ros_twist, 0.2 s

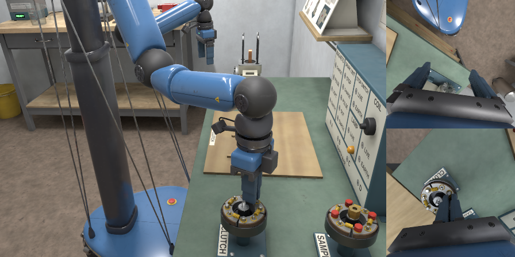R 451 -545 119, 0 0 -100, 44 90 0, 7. L 259 284 154, 0 0 -100, -44 90 0, 94. Base. Camera 438 -1113 593, -15 86 -48, 99 15 -5

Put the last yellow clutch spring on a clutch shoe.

right_twist: {linear: {x: 0.001, y: -0.001, z: -0.010}, angular: {x: 0.00, y: 0.00, z: 0.00}}
right_gripper: {position: 0.008}
left_twist: {linear: {x: 0.000, y: 0.000, z: 0.000}, angular: {x: 0.00, y: 0.00, z: 0.00}}
left_gripper: {position: 0.094}
cmd_vel: {linear: {x: 0.000, y: 0.000}, angular: {z: 0.00}}
